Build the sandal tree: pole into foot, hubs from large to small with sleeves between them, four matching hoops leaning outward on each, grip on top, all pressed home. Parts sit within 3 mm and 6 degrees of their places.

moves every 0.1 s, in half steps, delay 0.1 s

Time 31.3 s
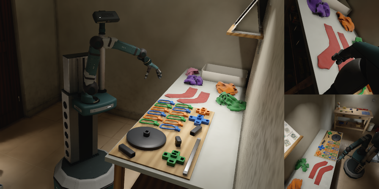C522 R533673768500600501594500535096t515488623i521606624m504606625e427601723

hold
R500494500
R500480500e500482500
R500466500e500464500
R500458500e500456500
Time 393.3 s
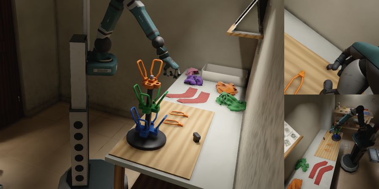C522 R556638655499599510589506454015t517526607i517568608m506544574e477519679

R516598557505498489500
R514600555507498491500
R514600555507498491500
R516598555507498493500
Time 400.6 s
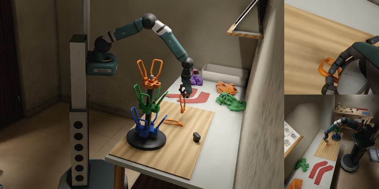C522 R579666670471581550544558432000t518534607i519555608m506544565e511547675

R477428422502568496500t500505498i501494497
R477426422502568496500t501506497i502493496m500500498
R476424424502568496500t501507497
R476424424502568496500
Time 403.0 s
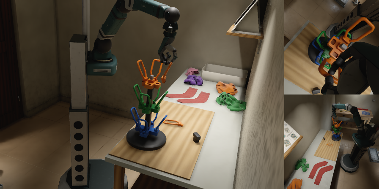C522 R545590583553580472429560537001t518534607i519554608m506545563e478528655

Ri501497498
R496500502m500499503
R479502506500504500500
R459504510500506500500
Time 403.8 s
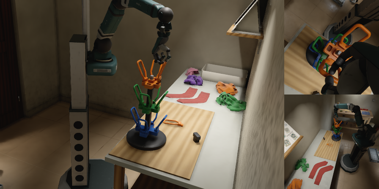C522 R537591585552580470431561540000t518534607i519554608m506544566e472523659

Rm500500501
hold
hold
hold
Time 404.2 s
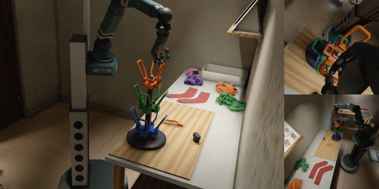C522 R536591585552580470431560540000t518534607i519554608m506544566e472523659

R494498503500502500500
R489496505
R490496505
hold
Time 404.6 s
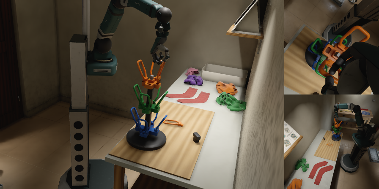C522 R535591586552580469431560540000t518534607i519554608m506544566e471522660

hold
R500500500
hold
hold
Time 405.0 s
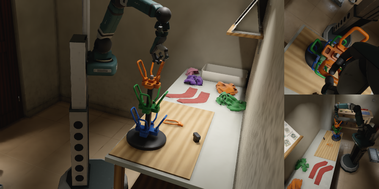C522 R535591586552580469431560541000t518534607i519554608m506544566e471522660

R500498500
R500498500
R498498500
hold
hold
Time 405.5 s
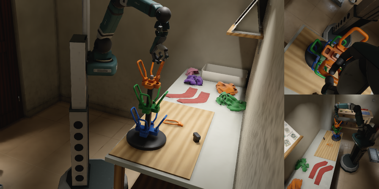C522 R535590586552580469431560540000t518534607i519554608m506544566e471522660

hold
R502504500
R500508500500502500500
R500510500
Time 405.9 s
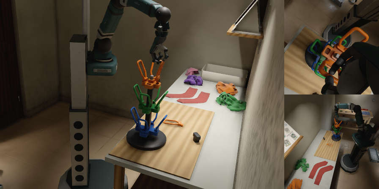C522 R535591586552580469432560541000t518534607i519554608m506544566e471522660

R500508500
R500508500
R500508500
R500508500
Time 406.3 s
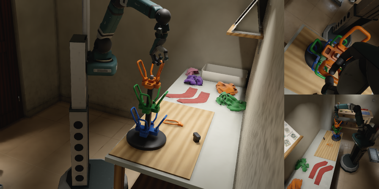C522 R535593586552580469432560541000t518534607i519554608m506544566e471522660

R500508500
R500506500
hold
hold
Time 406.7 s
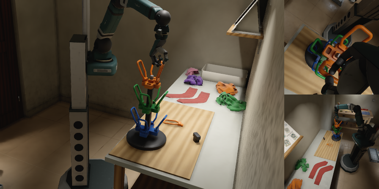C522 R535594586552580469432560541000t518534607i519554608m506544566e471522660

hold
R509500509500498500500t500503499i501496497
R520502516500494500500
R524504519500494500500
R524508519500494500500
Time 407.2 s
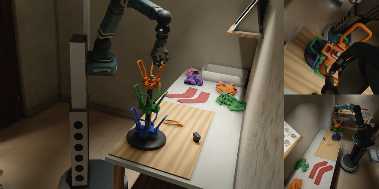C522 R538595588553580470431560539000t518534607i519554608m506544566e472523661

R518514516500494500500t500503499m500500501
R513518511
R507514505500498500500
hold
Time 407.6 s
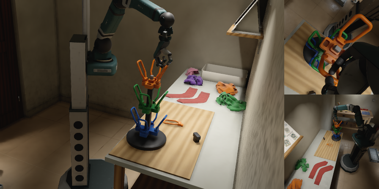C522 R541598591553580472429560537000t517534607i519554608m506544567e474523661

hold
hold
Ri501497499
Rt500501499i500499499
Rt500499500i500501500
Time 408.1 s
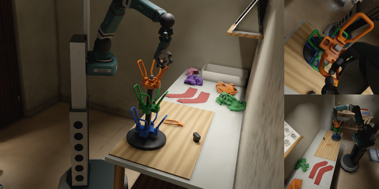C522 R541598591554580472429560537000t517534607i519554608m506544567e474523661

Rt500497500i499503500
Rt500495500i499505500
Rt499490501i498512500m500500502
Ri499511500m500499503
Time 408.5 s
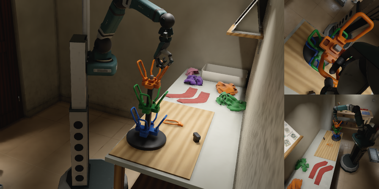C522 R541598591554580472429560537009t517528607i518560608m506544568e474523661

Rt500498499m500499504
Rm500500504
Rm500500504
hold
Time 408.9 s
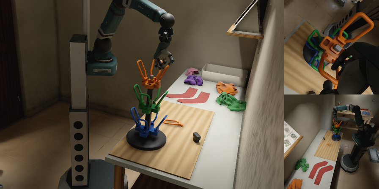C522 R541598591554580472429560537015t517526606i518568608m506543573e474523661

R496488502
R489468505
R495450511502496502500
R514438517502488502500
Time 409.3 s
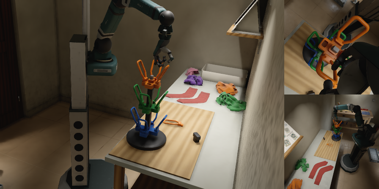C522 R540592593554580473429560536015t517526606i518568608m506543574e472522662

R544458531502470502500
R568494551502450502500
R573528560502436500500
R567550561498432498500
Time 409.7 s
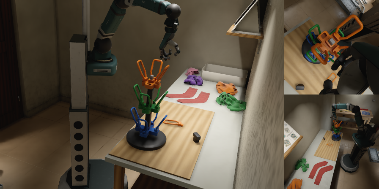C522 R553589603558581494420559511015t517526606i518568608m506543574e477523664

R553568559495432494500
R542580554493432491500
R531588549491434491500
R525596546489436489500
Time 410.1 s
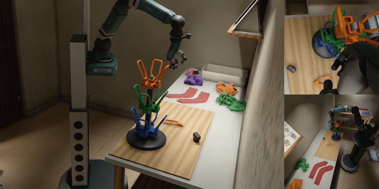C522 R563606616559578521429562468015t517526606i518568608m506543574e480524666

R517600542487436489500
R510602539485438490500
R506604538483440490500
R504602536483442490500
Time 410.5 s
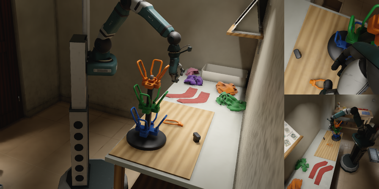C522 R566628626550577539458561433015t517526606i518568608m506543574e484526667

R500604534481442490500
R496606535479440490500
R494604535477440490500
R492604535475442491500
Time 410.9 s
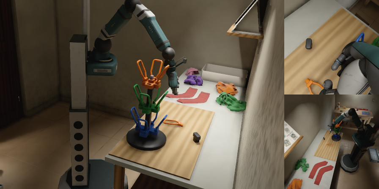C522 R565651634535581547497551414015t517526606i518568608m506543574e491531665

R490604535473442491500
R488602538471442491500
R486600540469440493500
R482600542467440495500
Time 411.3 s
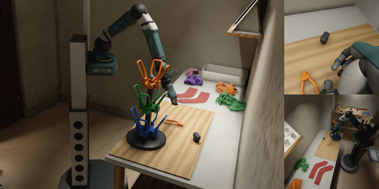C522 R562674642520589541540531413015t517526606i518568608m506543574e501541663

R481600544467440495500
R481598546465440496500
R479594551464440498500
R477590551466442498500
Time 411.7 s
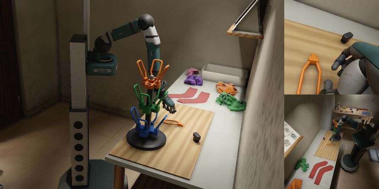C522 R557696652507597522576509436015t517526606i518568608m506543574e513556663

R482574542472454499500
R489556529482470500500
R494532517490484499500
R497512506
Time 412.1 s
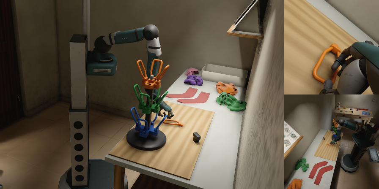C522 R554709658504600508590500456015t517526606i518568608m506543574e519568665

hold
hold
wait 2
R502514500t500505500i500495500
R504528500
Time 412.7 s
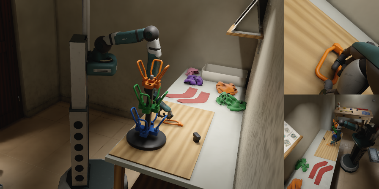C522 R554709658504600508590500456014t517526606i518568608m506543574e519570665

R502528500i500495500
R502520500i500495500
R500514500t500501500i501495500
R500508500t500502500i501495500
